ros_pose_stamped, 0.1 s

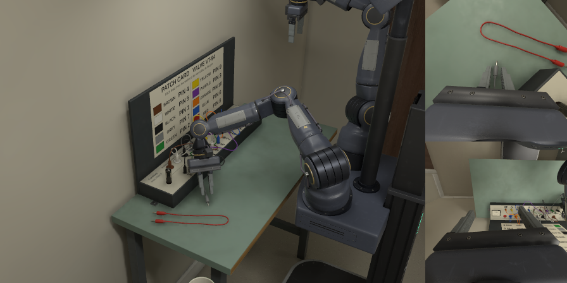R 393 -308 463, -1 0 -100, -10 100 0, 100. L 463 240 42, -34 36 -87, 73 68 0, 21. Base. Camera -248 1397 1110, 43 -73 -53, -86 -51 0
right_pose: {position: {x: 0.3927, y: -0.3084, z: 0.4632}, orientation: {x: 0.049, y: -0.999, z: -0.002, w: 0.003}}
right_gripper: {position: 0.1000}
left_pose: {position: {x: 0.4631, y: 0.2400, z: 0.0422}, orientation: {x: -0.384, y: -0.887, z: -0.102, w: 0.237}}
left_gripper: {position: 0.0212}
base: {forward: 0.0000, left: 0.0000, turn_left: 0.000}

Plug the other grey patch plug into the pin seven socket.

right_pose: {position: {x: 0.3928, y: -0.3082, z: 0.4632}, orientation: {x: 0.049, y: -0.999, z: -0.001, w: 0.003}}
left_pose: {position: {x: 0.4625, y: 0.2408, z: 0.0258}, orientation: {x: -0.392, y: -0.884, z: -0.102, w: 0.233}}
base: {forward: 0.0001, left: 0.0000, turn_left: 0.000}
